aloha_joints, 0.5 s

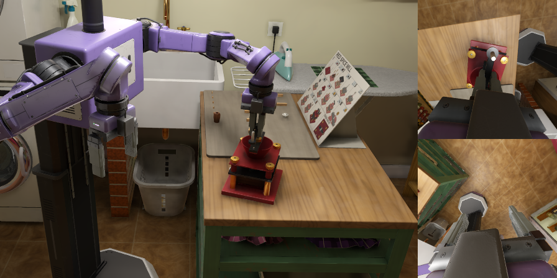R joints 147 97 61 122 -12 -157 109, 351 -414 309, 0 0 -100, -21 -98 0, 94. L joints 89 12 101 69 -52 -123 13, 567 20 221, 0 0 -100, -100 -6 0, 13. Torso joints 824. Base. Camera 823 -1181 851, -28 83 -48, 94 34 4
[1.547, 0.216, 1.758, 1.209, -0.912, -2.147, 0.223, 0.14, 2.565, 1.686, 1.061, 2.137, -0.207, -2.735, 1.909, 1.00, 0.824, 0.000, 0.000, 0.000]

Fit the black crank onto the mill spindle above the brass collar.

[1.485, 0.246, 1.776, 1.246, -0.976, -2.126, 0.208, 0.00, 2.564, 1.686, 1.062, 2.139, -0.205, -2.736, 1.912, 1.00, 0.825, 0.000, 0.000, 0.000]
